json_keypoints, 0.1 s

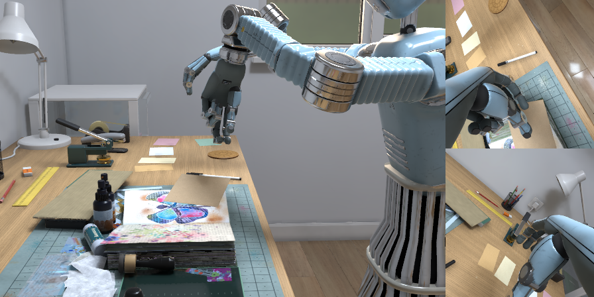R 581 -142 219, 0 0 -100, 100 0 0, 108, tips 16 23 126, 25 155 127, 7 155 127, -11 156 122, -28 156 103. L 562 135 157, 2 69 -72, -26 70 66, 30, tips 16 -66 126, 26 -112 127, 7 -112 127, -9 -63 71, -21 -61 63. Camera 635 1281 406, -5 -97 -24, -100 5 0
{"right": {"points": [581.5, -142.0, 339.3, 517.3, -142.2, 219.4, 645.3, -142.2, 219.2], "thumb": [16.1, 22.8, 126.3], "index": [24.9, 155.3, 127.3], "middle": [6.5, 155.1, 127.3], "ring": [-11.4, 155.8, 122.5], "little": [-28.0, 155.9, 103.0]}, "left": {"points": [559.3, 51.6, 244.1, 555.3, 152.0, 173.9, 568.4, 117.2, 141.0], "thumb": [16.2, -65.8, 126.5], "index": [25.5, -111.8, 127.2], "middle": [6.6, -112.2, 126.8], "ring": [-9.1, -63.1, 71.3], "little": [-20.6, -61.1, 62.5]}}

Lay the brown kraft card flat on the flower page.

{"right": {"points": [581.2, -142.1, 339.9, 517.1, -142.2, 220.0, 645.1, -142.1, 219.8]}, "left": {"points": [555.1, 31.5, 221.3, 561.6, 136.4, 158.3, 568.5, 102.2, 122.1], "thumb": [16.2, -65.5, 126.3], "index": [25.5, -111.9, 127.2], "middle": [6.6, -112.5, 126.9], "ring": [-9.4, -62.7, 71.3], "little": [-19.6, -61.1, 62.4]}}
